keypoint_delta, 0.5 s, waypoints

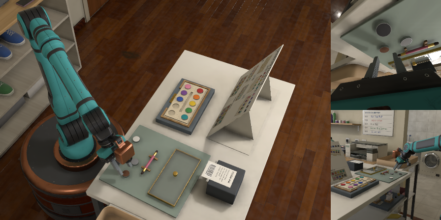R -151 1277 809, 43 83 -36, 66 -1 75, 38. Camera 1328, 0 76 65, 100 0 0

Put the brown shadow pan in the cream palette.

R505524497499499499500499499
